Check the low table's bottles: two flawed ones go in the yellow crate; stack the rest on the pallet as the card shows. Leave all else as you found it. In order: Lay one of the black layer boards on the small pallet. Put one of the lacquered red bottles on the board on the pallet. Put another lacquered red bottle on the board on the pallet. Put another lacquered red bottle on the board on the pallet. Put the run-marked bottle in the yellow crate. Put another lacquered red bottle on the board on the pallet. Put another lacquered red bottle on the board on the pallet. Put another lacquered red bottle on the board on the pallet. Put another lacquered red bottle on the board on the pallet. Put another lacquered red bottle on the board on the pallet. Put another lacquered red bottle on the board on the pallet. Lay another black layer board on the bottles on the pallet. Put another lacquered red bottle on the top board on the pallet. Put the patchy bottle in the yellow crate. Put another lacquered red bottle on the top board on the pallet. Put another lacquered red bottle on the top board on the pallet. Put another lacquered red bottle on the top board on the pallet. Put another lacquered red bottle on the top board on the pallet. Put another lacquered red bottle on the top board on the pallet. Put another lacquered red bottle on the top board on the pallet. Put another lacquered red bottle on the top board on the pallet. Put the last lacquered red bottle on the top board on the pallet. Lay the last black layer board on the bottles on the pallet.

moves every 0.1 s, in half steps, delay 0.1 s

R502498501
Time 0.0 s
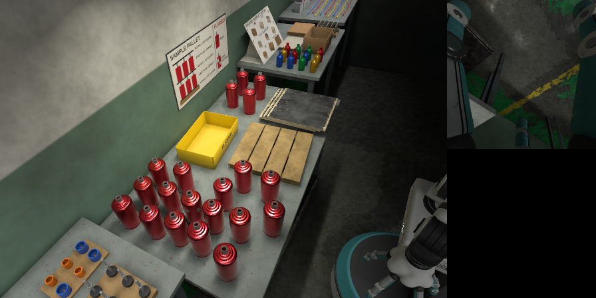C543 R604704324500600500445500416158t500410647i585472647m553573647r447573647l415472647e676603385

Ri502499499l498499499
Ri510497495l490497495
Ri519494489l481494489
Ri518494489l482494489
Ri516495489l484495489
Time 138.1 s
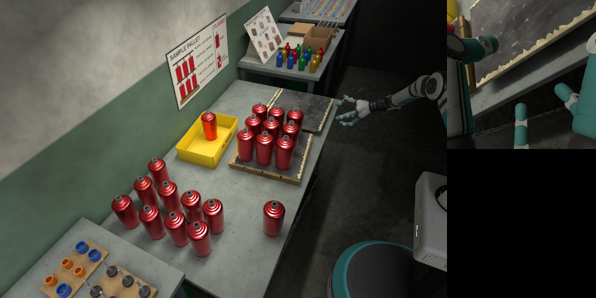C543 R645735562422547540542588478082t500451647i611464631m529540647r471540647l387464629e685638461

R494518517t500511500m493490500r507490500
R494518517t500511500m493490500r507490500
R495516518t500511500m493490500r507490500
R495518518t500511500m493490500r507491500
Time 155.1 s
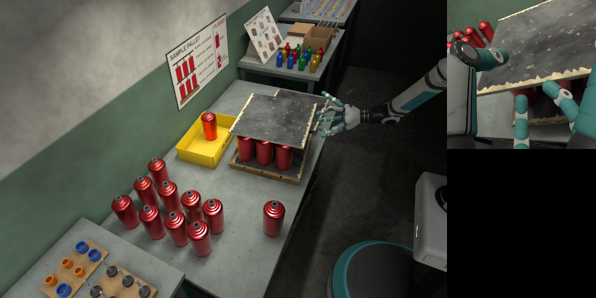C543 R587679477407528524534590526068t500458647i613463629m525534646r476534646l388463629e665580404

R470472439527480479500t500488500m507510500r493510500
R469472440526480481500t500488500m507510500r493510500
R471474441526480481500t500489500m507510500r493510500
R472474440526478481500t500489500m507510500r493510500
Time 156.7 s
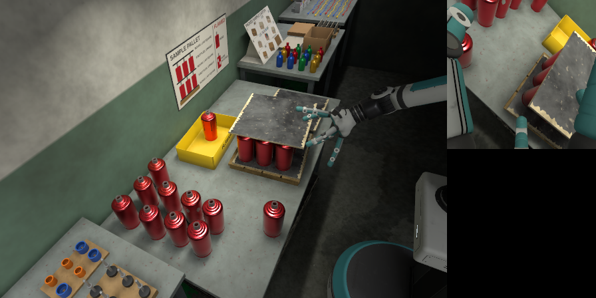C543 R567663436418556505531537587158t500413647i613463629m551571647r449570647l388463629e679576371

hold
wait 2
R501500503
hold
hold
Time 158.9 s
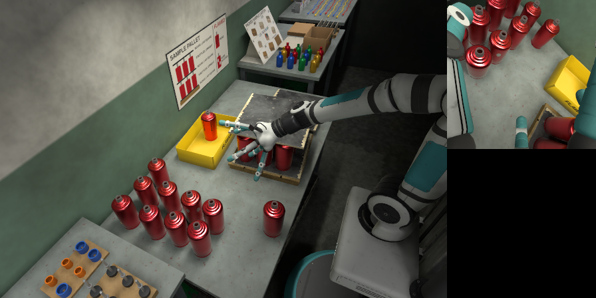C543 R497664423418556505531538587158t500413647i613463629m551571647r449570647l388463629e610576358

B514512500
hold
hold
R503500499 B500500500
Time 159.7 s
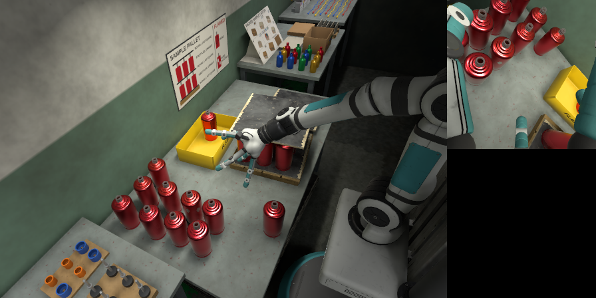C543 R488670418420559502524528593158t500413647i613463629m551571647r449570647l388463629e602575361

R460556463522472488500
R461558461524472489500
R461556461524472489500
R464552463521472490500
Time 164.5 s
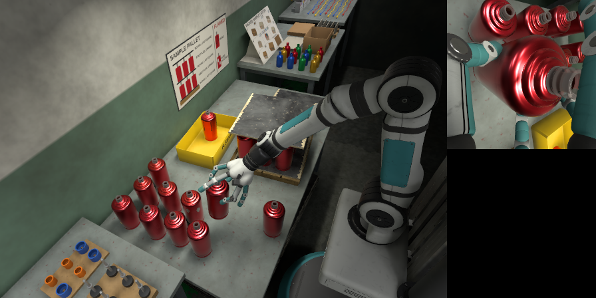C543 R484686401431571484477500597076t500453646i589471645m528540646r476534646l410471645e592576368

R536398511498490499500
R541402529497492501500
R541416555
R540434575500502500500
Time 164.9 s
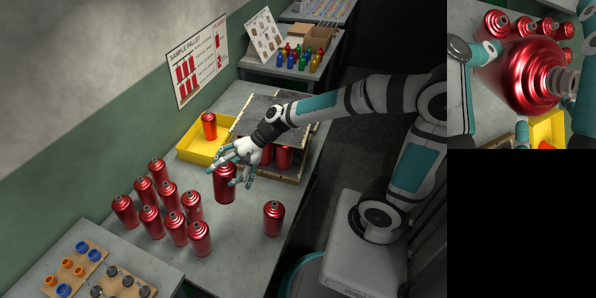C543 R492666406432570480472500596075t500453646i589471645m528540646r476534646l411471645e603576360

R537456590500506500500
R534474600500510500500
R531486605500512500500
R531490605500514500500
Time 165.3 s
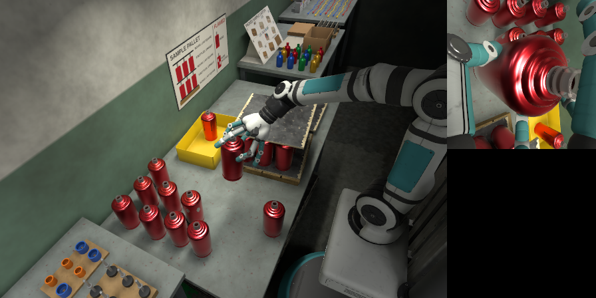C543 R500660430431571485479501598075t500453646i589471645m528540646r476534646l411471645e600575363

R532494606500514500500
R532494606500514500500
R531494605502514501500m482471489r519477488
R532494603502514501500
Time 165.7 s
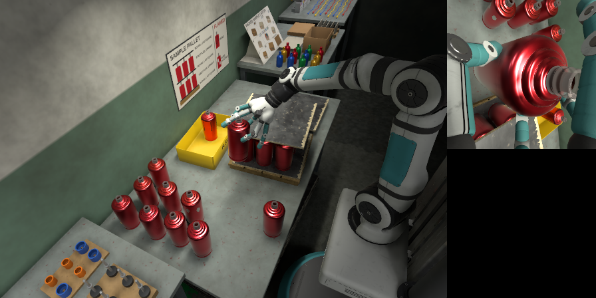C543 R505659450430571491488501599075t500453646i589471645m528540646r476534646l411471645e595576373

R533494601502514501500
R533496601500516500500
R533496601500516500500
R533496601502514501500
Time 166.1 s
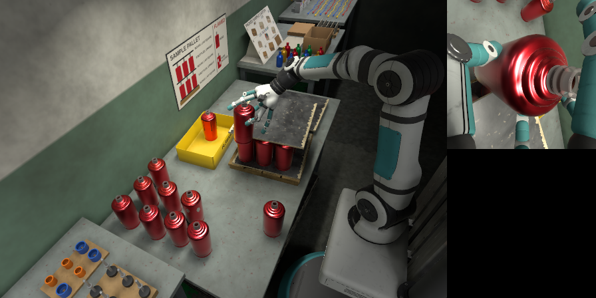C543 R512659472429571498498501600076t500453646i589471645m529540646r477534646l411471645e591579385

R533496601502514501500
R533496601502516501500
R531496600500516500500
R532496599500514500500
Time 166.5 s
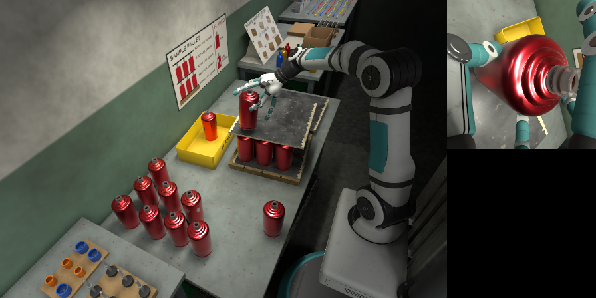C543 R518659495430571506509501600076t500453646i589471645m529540646r477534646l411471645e590583398

R534496600502514501500
R534496600502516501500
R532496599502516501500
R532496599502516501500
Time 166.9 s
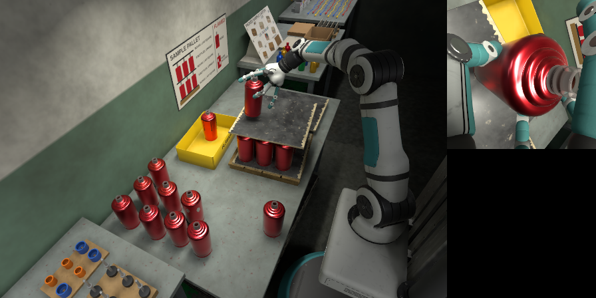C543 R526659520431571514521501598076t500453646i589471645m529540646r477534646l411471645e590591412

R532498599502514501500
R532498599502514501500
R529496592502514501500
R527498581502514501500
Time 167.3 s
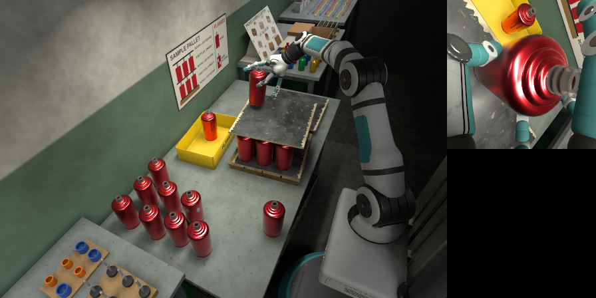C543 R532660540432571520529501596076t500453646i589471645m529540646r477534646l411471645e590604427

R518510554502510501500
R510526525
R503530507502502501500
R501526498
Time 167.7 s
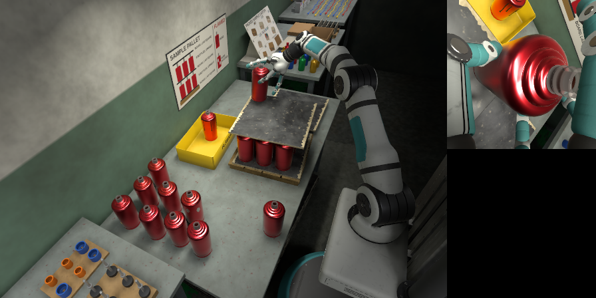C543 R535666548433571523534501594076t500453646i589471645m529540646r477534646l411471645e590611433

R500514496
hold
Rm479472488r516476489
hold
R501504498t500527491m482477492r512480492
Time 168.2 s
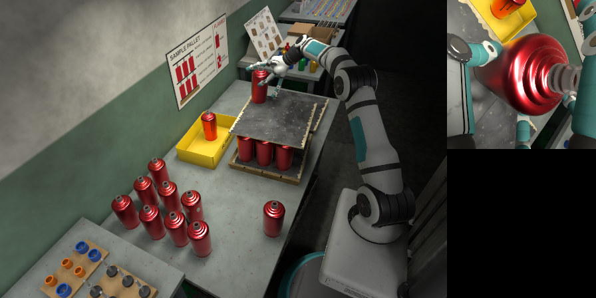C543 R534667548433570524534501594075t500453646i589471645m530539647r478535646l411471645e590611433

Rt500511498m493491498r505492498
R502502497t500499500m501500500r501500500
R502498497r500501500
R502494497m500501500r499501500
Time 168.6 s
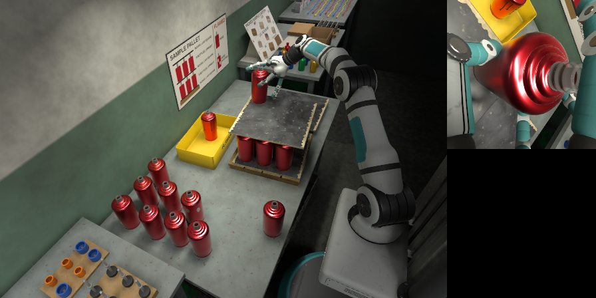C543 R534667548433571523534501594079t500450646i589471645m532540647r479535646l411471645e590611433

R502476497t500500499r499501500
R503452495t500498500i502500499m501502500r498502500l498500499
R513434491t500494500i508497496m503504499r494506500l492498496
R526426488t500490500i516495491m505507499r490511500l487496492
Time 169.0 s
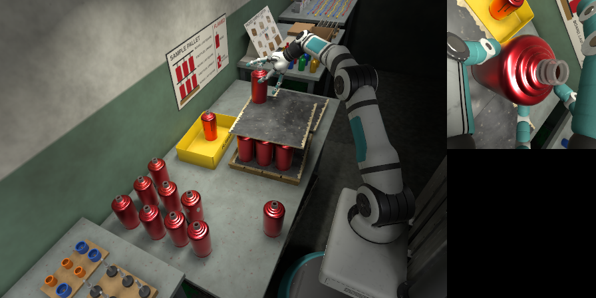C543 R536657547433571524534501594087t500447646i593470643m533544647r475539646l407470643e591609432

R542424479500498500500t500489500m506509499r488512500l487496492
R549426467499494497500t500489500i512496491m506509500r489512500l487496491
R531448451499492497500t500489500i510497492m506510500r491510500l489496491
R503476436498492499500t500489500m506510500r492510500l491497493
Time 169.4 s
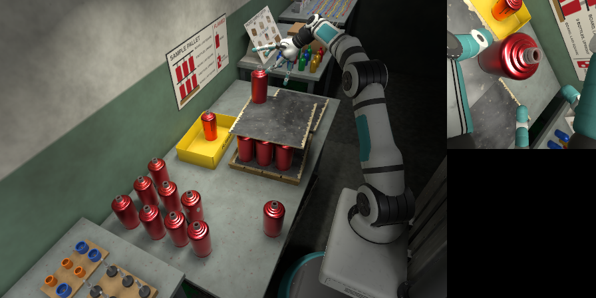C543 R544644541433571521531500595114t500435646i607465634m539553646r463551646l393465634e595602426

R475504420498492499500t500489500m507510500r493510500
R459520412499490497500t500488500i503499498m507509500r493510500l497499497
R454528409499490497500t500489501m507509500r493509500
R452530408499490497500m506509500r493509500
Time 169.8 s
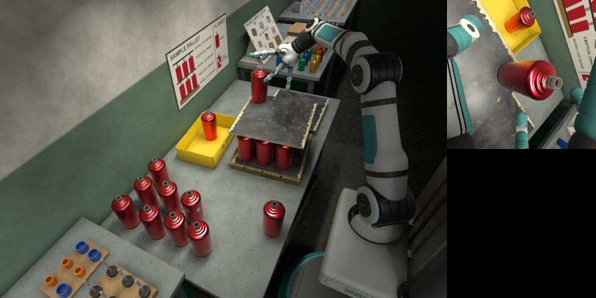C543 R536648523433572517525500597143t500420646i613463629m547565647r455563647l388464630e593591413

R451530410498490496500t500494500m504505500
R448530410498490496500t500497500m501501500
R448530410499490497500
R447530412499490497500m499499500
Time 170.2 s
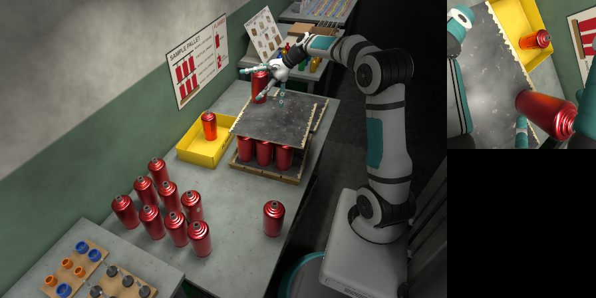C543 R525655504433574512518500598155t500414647i613463629m551569647r450569647l388463629e591584401

R443530414499488497500
R442532416499488497500
R441532418499490497500
R440530419498490499500
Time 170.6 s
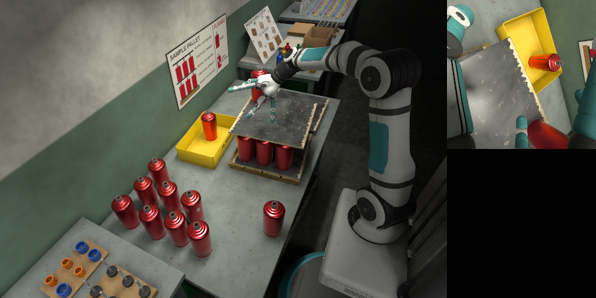C543 R512663486434575507510500599155t500414647i613463629m550569647r450569647l388463629e588581392

R436530421498490499500
R435532423499490497500
R435532423499490497500
R434532425500490500500
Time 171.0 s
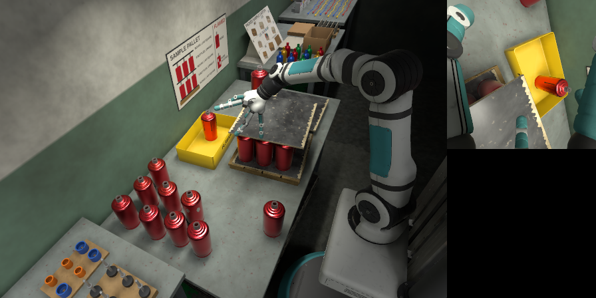C543 R498670469436576502503500600155t500414647i613463629m550569647r450569647l388463629e585580388

R434532425500488500500
R434532425498488499500
R434532425498490499500
R434532425500490500500
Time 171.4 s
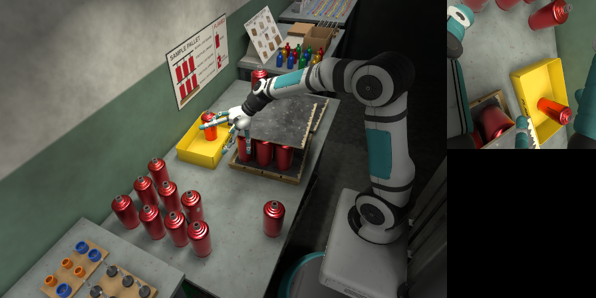C543 R481678450436577496494501600155t500414647i613463629m550569647r450569647l388463629e580581386

R434532425501490498500
R434530425501490498500
R434530425500490500500
R435532423500490500500
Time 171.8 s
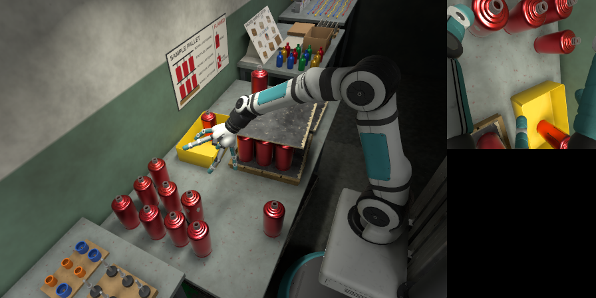C543 R468685436438578492487500599155t500414647i613463629m550569647r450569647l388463629e573583385

R434532425500490500500
R436530429500490500500
R449524442498492499500
R464516456500494500500
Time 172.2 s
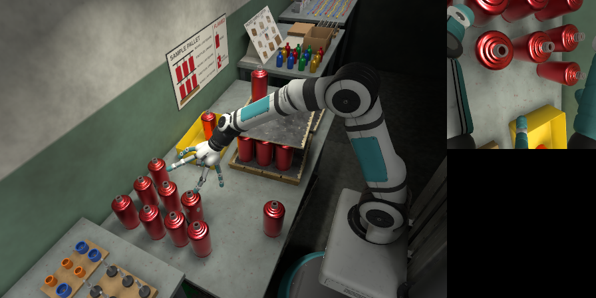C543 R454692420440579488481500598155t500414647i613463629m550569647r450569647l388463629e565586384

R482508477
hold
hold
hold
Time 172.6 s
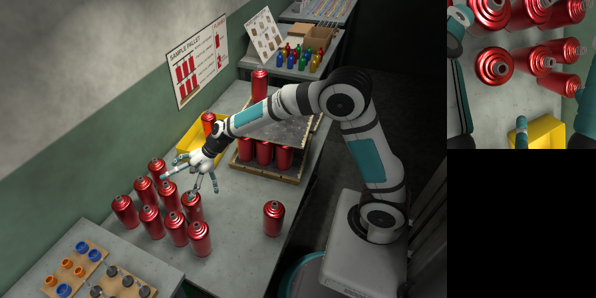C543 R451693417439579487479500598155t500414647i613463629m550569647r450569647l388463629e563586384

hold
hold
hold
R503496499
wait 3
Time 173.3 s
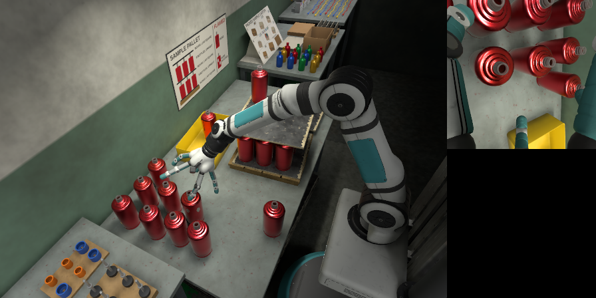C543 R451693417439579487479500598155t500414647i613463629m550569647r450569647l388463629e563586384

R502528501500498500500t500503500m498497500r502497500
R502562501t500506500m496495500r504495500
R501588503498498499500t500509500m494492500r505492500
R501598503t500510500m494492500r506492500
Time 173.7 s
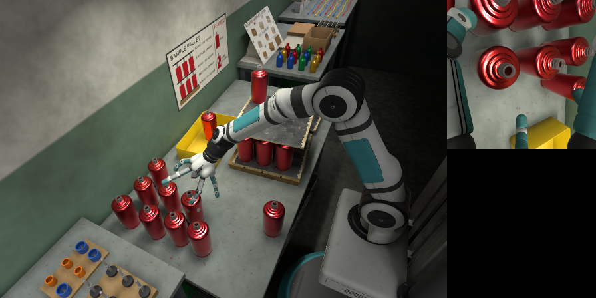C543 R451705417440579486478501598143t500420647i613463629m546564647r453564647l388463629e557590387

R502596501t500508500m494491500r506491500
R504584500t500506500m493491500r507491500
R504566500t500505500m493491500r507491500
R503548499t500506500m493490500r507491500
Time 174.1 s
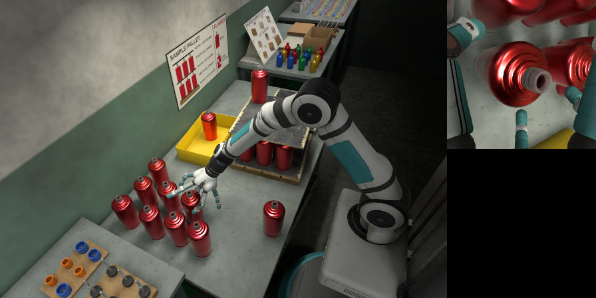C543 R451724417440579486478501597119t500430647i613463629m539553647r461554647l388463629e548598392

R503526499t500507500m493490500r507491500
R503508499t500508500m493490500r507490500
R502500501t500508500m493490500r507490500
Rt500508500m493490500r507490500
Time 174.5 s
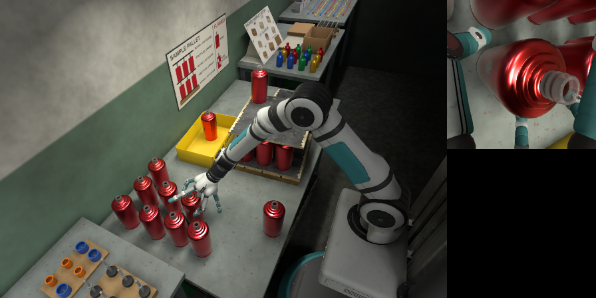C543 R451727417440579486478501598095t500439647i613463629m531542647r469543647l388463629e546600393

Rt500508500m498497500r507490500
R503500499t500509500m501502500r506491500
Rt500510500r503495500
R503500499t500510500r499501500
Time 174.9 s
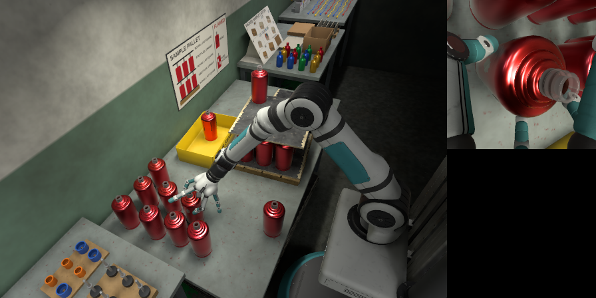C543 R451728417440579486478501598081t500449647i613463629m530541647r475535647l388463629e546601394

Rt500505499m496495499r504494498
Rt500517495i497501502m489484496r511483494l503501503
Rt500529489i494502505m482475491r518473488l505502504
Rt500534486i494502505m481474489r520472485l506502505
R503494499t500535485i494502505m481474489r520471485l506502505
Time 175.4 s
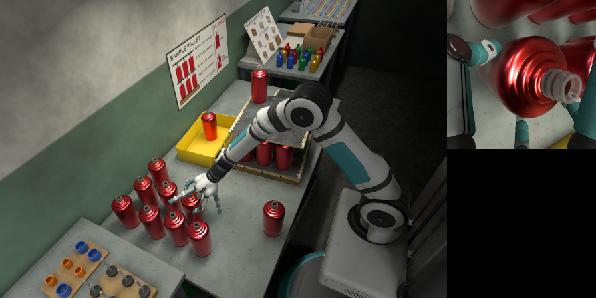C543 R451728417440579486478501598076t500452647i609465632m528539646r476534647l391465632e546601394

R503472499t500534486i494502505l506502505
R504444500502502501500i494502505l506502504
R511416505502506501500i494502504l506502504
R515400510499508502500i494502504l506502504
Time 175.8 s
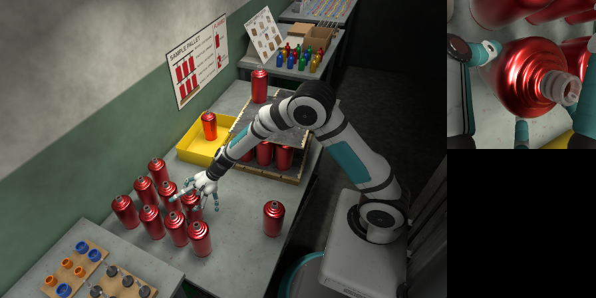C543 R452718418440579488480500598075t500452646i601467639m527539646r476534647l399467638e552595390

R515402529499514502500i494502504l506502504
R513418551500518500500i493502504l506502504
R507444578500524500500l507502504
R502464598500526500500l507502503
